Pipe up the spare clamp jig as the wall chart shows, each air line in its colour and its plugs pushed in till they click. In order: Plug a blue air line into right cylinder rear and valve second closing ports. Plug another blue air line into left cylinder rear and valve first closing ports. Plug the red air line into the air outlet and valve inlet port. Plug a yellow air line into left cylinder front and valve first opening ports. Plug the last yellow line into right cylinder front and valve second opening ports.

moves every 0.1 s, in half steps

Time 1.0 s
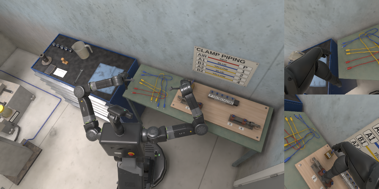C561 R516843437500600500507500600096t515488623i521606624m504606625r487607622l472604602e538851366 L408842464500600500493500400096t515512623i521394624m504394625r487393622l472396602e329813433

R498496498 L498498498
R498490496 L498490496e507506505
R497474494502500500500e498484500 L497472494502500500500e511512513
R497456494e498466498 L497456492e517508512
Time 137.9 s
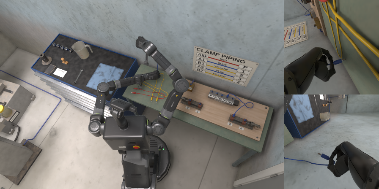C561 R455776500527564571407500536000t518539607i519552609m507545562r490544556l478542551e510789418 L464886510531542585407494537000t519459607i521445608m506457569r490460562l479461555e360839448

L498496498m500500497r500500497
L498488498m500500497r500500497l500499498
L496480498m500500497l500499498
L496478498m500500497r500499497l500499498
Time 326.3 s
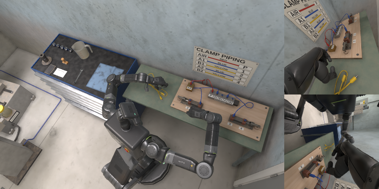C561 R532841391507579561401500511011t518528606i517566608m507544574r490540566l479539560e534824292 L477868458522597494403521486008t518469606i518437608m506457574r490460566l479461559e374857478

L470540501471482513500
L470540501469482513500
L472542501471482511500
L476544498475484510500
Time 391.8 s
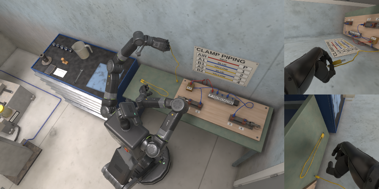C561 R450865454562562549438500578011t518528606i517566608m507544574r490540566l479539560e506808388 L493768483551564557425500567000t518461606i519448609m506455562r490457556l478458550e398788464

hold
hold
hold
hold
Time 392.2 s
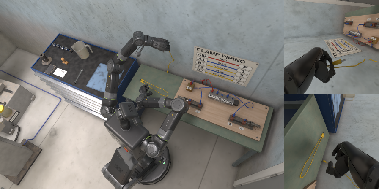C561 R450865454562562549438500578011t518528606i517566608m507544574r490540566l479539560e506808388 L493768483551564557425500567000t518461606i519448609m506455562r490457556l478458550e398788464

hold
hold
hold
hold
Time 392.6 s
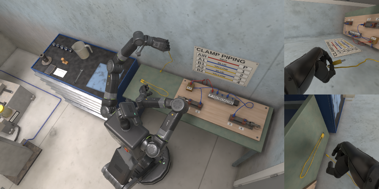C561 R450865454562562549438500578011t518528606i517566608m507544574r490540566l479539560e506808388 L493768483551564557425500567000t518461606i519448609m506455562r490457556l478458550e398788464

hold
hold
hold
hold
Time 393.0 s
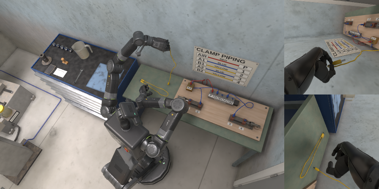C561 R450865454562562549438500578011t518528606i517566608m507544574r490540566l479539560e506808388 L493768483551564557425500567000t518461606i519448609m506455562r490457556l478458550e398788464

hold
hold
hold
hold
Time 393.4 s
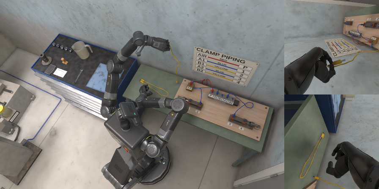C561 R450865454562562549438500578011t518528606i517566608m507544574r490540566l479539560e506808388 L493768483551564557425500567000t518461606i519448609m506455562r490457556l478458550e398788464

hold
hold
hold
hold
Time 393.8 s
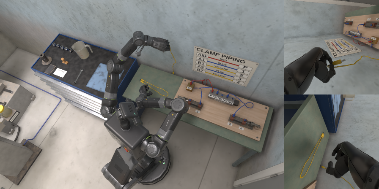C561 R450865454562562549438500578011t518528606i517566608m507544574r490540566l479539560e506808388 L493768483551564557425500567000t518461606i519448609m506455562r490457556l478458550e398788464

hold
hold
hold
hold
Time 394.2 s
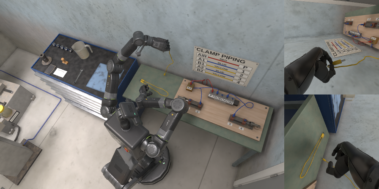C561 R450865454562562549438500578011t518528606i517566608m507544574r490540566l479539560e506808388 L493768483551564557425500567000t518461606i519448609m506455562r490457556l478458550e398788464

hold
hold
hold
hold
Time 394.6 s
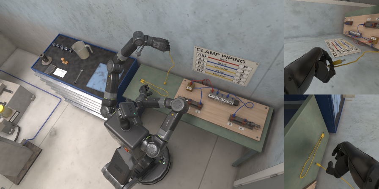C561 R450865454562562549438500578011t518528606i517566608m507544574r490540566l479539560e506808388 L493768483551564557425500567000t518461606i519448609m506455562r490457556l478458550e398788464

hold
hold
hold
hold
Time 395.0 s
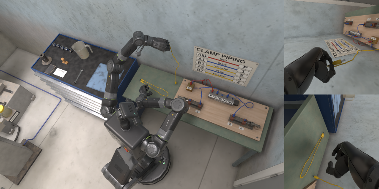C561 R450865454562562549438500578011t518528606i517566608m507544574r490540566l479539560e506808388 L493768483551564557425500567000t518461606i519448609m506455562r490457556l478458550e398788464

hold
hold
hold
hold
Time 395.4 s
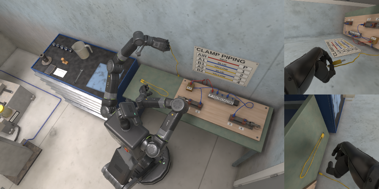C561 R450865454562562549438500578011t518528606i517566608m507544574r490540566l479539560e506808388 L493768483551564557425500567000t518461606i519448609m506455562r490457556l478458550e398788464

hold
hold
hold
hold
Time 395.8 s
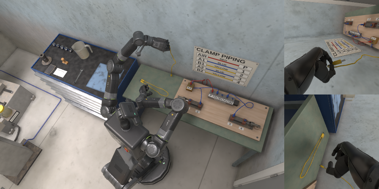C561 R450865454562562549438500578011t518528606i517566608m507544574r490540566l479539560e506808388 L493768483551564557425500567000t518461606i519448609m506455562r490457556l478458550e398788464

hold
hold
hold
hold
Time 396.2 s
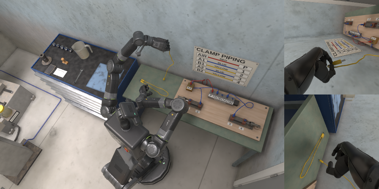C561 R450865454562562549438500578011t518528606i517566608m507544574r490540566l479539560e506808388 L493768483551564557425500567000t518461606i519448609m506455562r490457556l478458550e398788464

hold
hold
hold
hold
